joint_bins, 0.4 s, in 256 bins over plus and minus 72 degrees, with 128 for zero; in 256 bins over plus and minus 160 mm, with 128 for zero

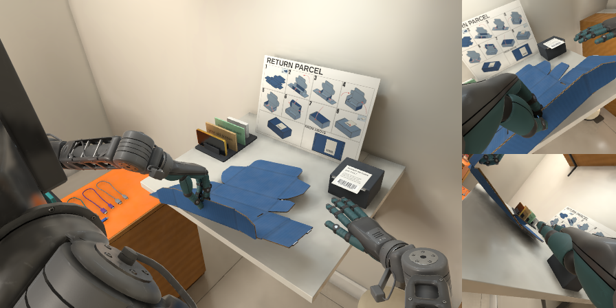R joints 29 57 -46 81 133 -42 -92, 568 -286 872, 30 37 -88, 39 80 46, 29, tips 56 104 74, 27 143 97, 4 153 102, -18 145 98. L joints 31 41 -60 134 20 -79 70, 398 38 950, -2 -25 -97, -99 14 -2, 0, tips 16 -40 124, 22 -53 126, 5 -51 124, -12 -46 121. Torso joints 392. Base. Camera 30 -448 1525, 58 57 -58, 66 -74 -8

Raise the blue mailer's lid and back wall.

130 110 126 103 129 123 112 78 128 128 128 128 128 128 128 128 128 128 128 128 128 132 129 128 134 136 122 0 128 128 128 128 128 128 128 128 128 128 128 128 128 128 128 128
